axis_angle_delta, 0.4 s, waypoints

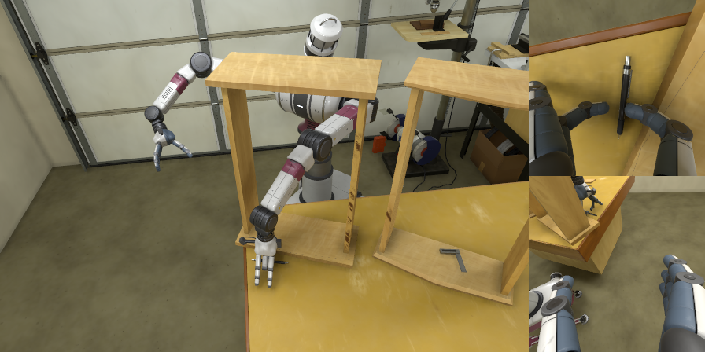R 635 -342 180, 30 78 -55, 92 -40 -6, 126, tips 0 -75 145, 23 74 147, 0 74 147, -23 74 147. L 698 246 11, 0 0 -100, -86 -51 0, 20, tips 0 20 129, 23 -100 132, 0 -18 130, -23 -102 129. Camera 1290 853 1137, -54 -54 -64, -66 75 -7

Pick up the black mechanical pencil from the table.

right position: 0.0 0.0 0.0
left position: 0.6 0.3 -1.3; rotation: 0.67 0.74 -0.06 0.2; gripper: 2.0; thumb: 0.0 0.0 0.0; index: 0.0 -0.4 -0.4; middle: 0.0 0.0 0.0; ring: 0.0 0.0 0.0
